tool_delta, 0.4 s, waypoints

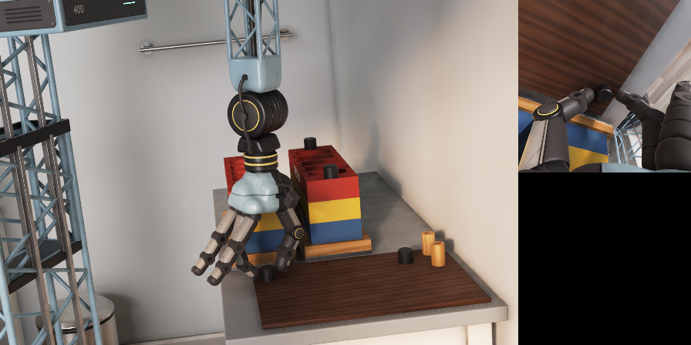R -34 499 1354, -4 100 -2, -87 -4 -50, 36, tips 0 -31 176, 30 121 161, 0 29 178, -30 122 160. Base. Camera 537, -2 24 97, 100 9 0

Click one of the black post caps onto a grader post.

R500500500500500501489t500506500i500503497m500494500r500504497 B500500500
